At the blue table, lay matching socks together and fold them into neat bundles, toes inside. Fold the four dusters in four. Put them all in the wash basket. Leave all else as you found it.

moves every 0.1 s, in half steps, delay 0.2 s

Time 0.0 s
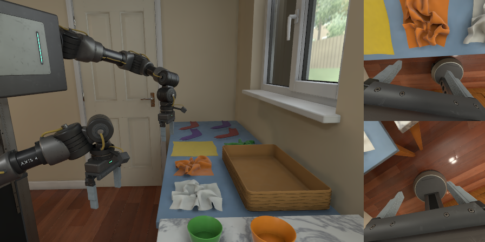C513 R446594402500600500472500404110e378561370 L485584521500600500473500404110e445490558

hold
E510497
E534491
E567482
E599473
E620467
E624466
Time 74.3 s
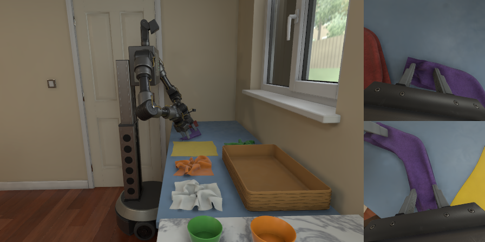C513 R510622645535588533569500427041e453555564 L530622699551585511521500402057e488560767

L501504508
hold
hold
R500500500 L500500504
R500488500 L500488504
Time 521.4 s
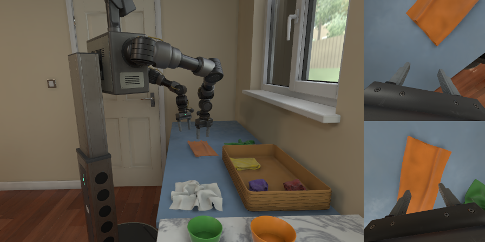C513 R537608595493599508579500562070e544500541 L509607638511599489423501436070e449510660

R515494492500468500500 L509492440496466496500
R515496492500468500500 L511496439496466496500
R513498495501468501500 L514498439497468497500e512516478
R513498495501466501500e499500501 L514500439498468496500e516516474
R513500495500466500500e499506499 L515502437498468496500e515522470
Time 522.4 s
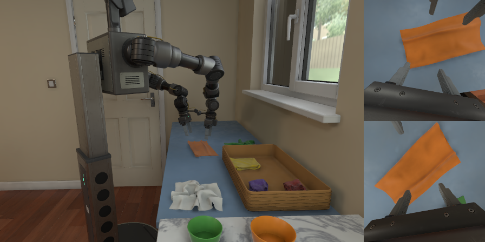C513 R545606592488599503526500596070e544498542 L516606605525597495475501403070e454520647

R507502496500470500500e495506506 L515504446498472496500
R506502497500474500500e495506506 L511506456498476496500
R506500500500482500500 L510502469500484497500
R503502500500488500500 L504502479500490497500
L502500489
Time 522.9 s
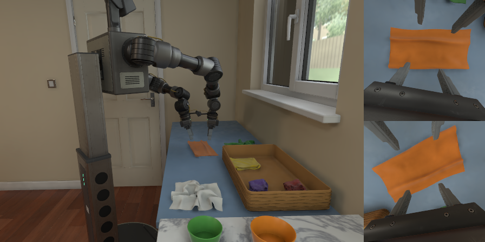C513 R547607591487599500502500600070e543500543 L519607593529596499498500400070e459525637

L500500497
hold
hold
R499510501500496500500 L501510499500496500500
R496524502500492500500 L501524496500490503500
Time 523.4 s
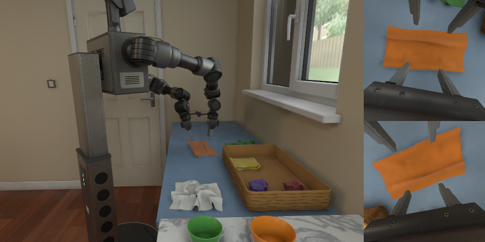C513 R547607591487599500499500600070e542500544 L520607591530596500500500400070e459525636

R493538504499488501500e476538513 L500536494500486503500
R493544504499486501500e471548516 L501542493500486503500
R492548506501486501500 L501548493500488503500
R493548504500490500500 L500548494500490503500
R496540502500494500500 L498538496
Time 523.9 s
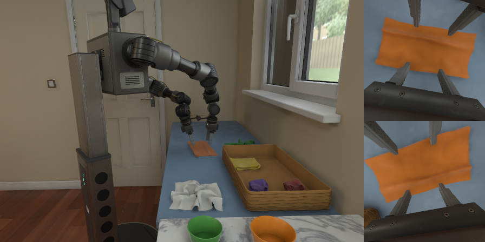C513 R545617593486599498489500599070e537509548 L520617590527596503511500401070e459530629

R497528500e478532506 L500526500
R501514499e489520500 L500514500
hold
hold
hold
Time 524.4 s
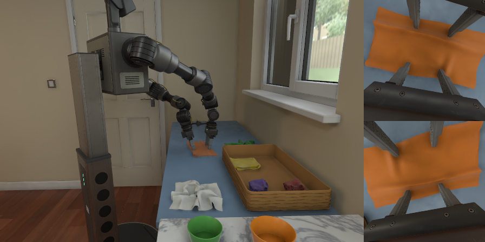C513 R545623593486599498486500599070e532515550 L520623590526596504513500401070e458533626

hold
R500502500 L500500500
R500504500 L500504500
R500506500 L500506500
R500506500 L500506500
R500506500
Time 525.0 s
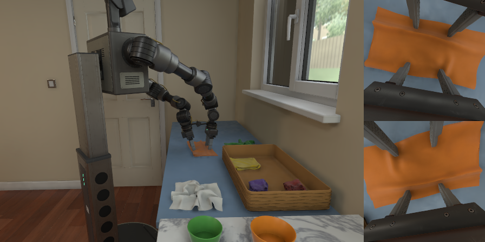C513 R545624593486599498486500599070e531516550 L520623589527596504513500401070e458533626

hold
hold
R500506500500500500490 L500506500500500500490
R500506500500500500490 L500506500500500500490
R500504500500500500490 L500506500500500500490
R500504500500500500490 L499506501500500500490
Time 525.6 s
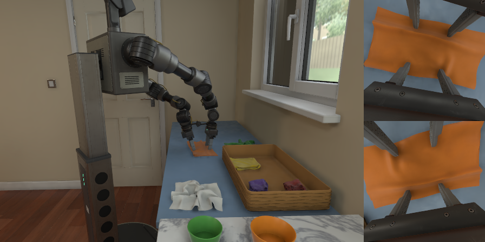C513 R545624593486599498486500599061e531516550 L520623589527596503513500401061e458533626

R500506500500500500490 L499506501500500500490
R500506500499500501490 L499506501500500503490
R500506500499500501490 L501506501500498503490
R500504500500500500490 L501506501500498500490
R500506497500500500490 L500504503500500500490
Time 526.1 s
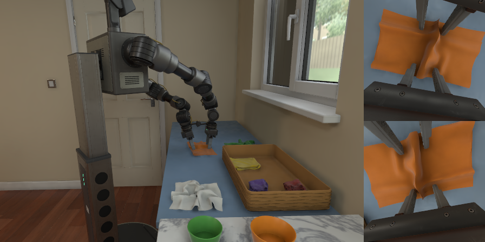C513 R545624593486599498487500599039e530516551 L520623589526596503513500401039e458533626

R500506497500500500490 L499506501500500500490
R501506499500500500490 L500506500500500500490
R500506500500500500490 L499506501500500500490
R500504500499500501490 L499506501500500500490
R501506499499500501494 L500506503501500501493
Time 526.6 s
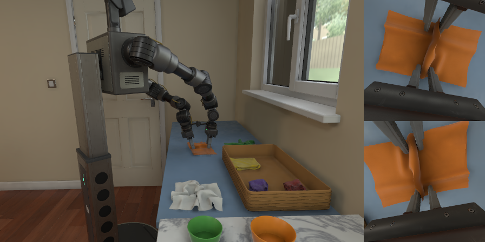C513 R545624593486599499486500599013e531516550 L520623589527596503513500401014e458533626

R500506500500500500495 L500506500500500503494
hold
hold
L499506501500500500500
R500504500500500500490
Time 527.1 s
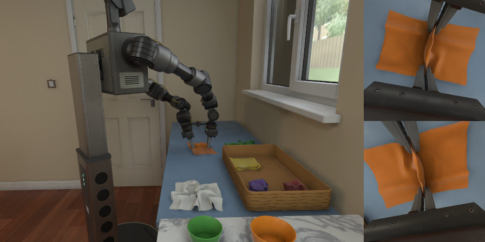C513 R545624593486599498487500599005e531516550 L520623589526596504513500401004e458533626

hold
hold
R500506500
hold
hold
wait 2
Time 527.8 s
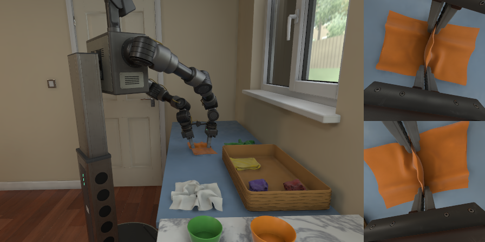C513 R545624593486599498486500599004e531516550 L520623589527596504513500401004e458533626

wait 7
R500504500
hold
R501506501
hold
hold
L500508500
hold
L499506501
hold
hold
R500504500
hold
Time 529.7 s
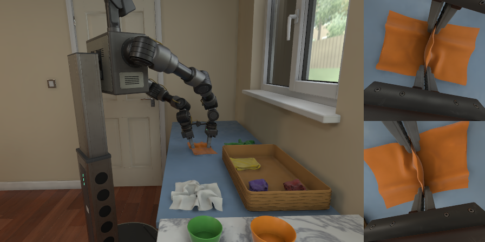C513 R545624593486599498486500599004e531516550 L520623589527596504513500401004e458533626

hold
R500506500
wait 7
R501492501 L500494500
R501478501 L500480500
R503460500 L501462501
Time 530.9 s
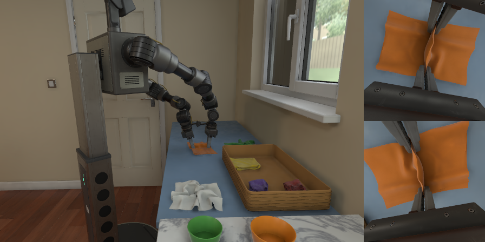C513 R545624593486599498486500599004e532516550 L520623589527596504513500401004e458533626

R500446497 L499448501
R497434497499502501500 L497438500
R496430496499504501500 L494434500499502501500
R493430496500506500500 L493432502499506501500e511466524
R489434495500508500500 L487436502500510500500e511464524
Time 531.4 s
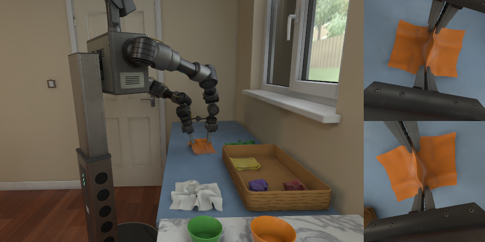C513 R544609592486599498488500599004e540505545 L520609590527596503513500401004e460528631

R483438489499510501500 L480438501500510500500e512456528
R474444484499514501500 L472444498500512500500e512448531
R464456480499520501500 L466458495501520501500e511446532
R458468477500526500500 L466472495500526503500e505454530
R454478473500530500500 L463480496500530503500e501458531
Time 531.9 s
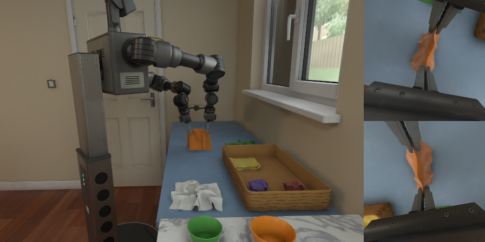C513 R540595590486599499497500600004e548495537 L515595589527596501504500400004e462517639

R452482472500530500500 L462482494500530500500e495470528
R448486471499530501500 L460484493500530500500
R447484469499530501500 L457484493499530501500
R447486469499530501500 L456486491499530501500
R447486469500530500500 L456486491500530500500e492478523
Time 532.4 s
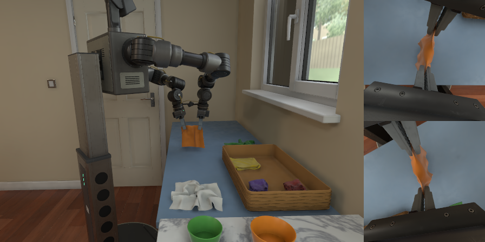C513 R527590583487599503523500597004e552495527 L505590588526596494477500403004e461510646

R448488471500530500500 L457486493500530500500e498466520
R448486470500530500500 L456486494500528500500e495472520
R448486470499530501500 L455486493499528501500e489484523
R448486470499528501500e503502494 L456486494499530501500
R454488473499526501500e501500499 L462488494500526500500
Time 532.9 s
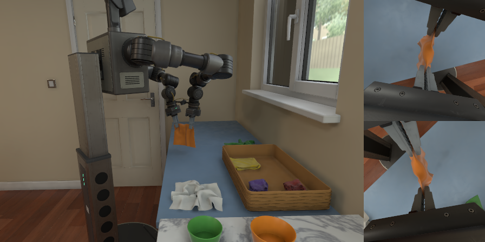C513 R512585574488599507551500586004e554497523 L493586586523596486450500414004e459504652

R461490477500522500500e499500504 L467490494500522500500
R473492482500516500500 L474492495500516500500
R481494488500512500500 L483494498500512500500
L493498499
R496500499
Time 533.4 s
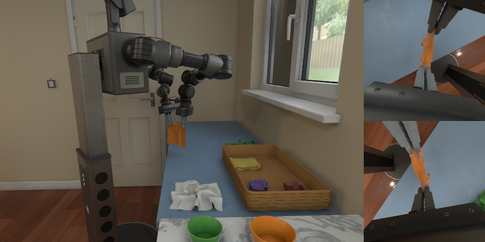C513 R504583569489599509564500576004e553497524 L485583585521596483436500423004e457503654

hold
hold
hold
hold
hold
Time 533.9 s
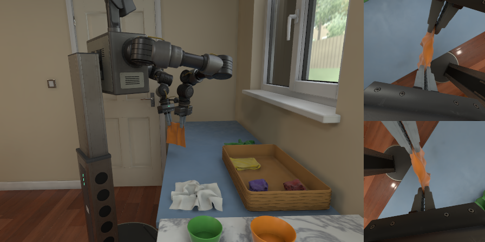C513 R503583569490599509566500575004e553497524 L485583585520596482434500425004e457503655

hold
hold
hold
hold
hold
